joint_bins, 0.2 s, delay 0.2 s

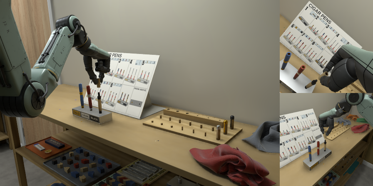R joints -49 8 121 -15 -91 17, 446 372 188, 6 3 -100, 89 45 6, 1, tips 19 42 148, 21 70 150, 9 54 75, -14 52 67. Torso joints 766. Camera 134 -702 414, 41 88 -26, 90 -43 -4

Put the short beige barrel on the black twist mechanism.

129 124 128 129 134 130 1 128 128 128 128 128 128 128 128 128 128 128 128 128
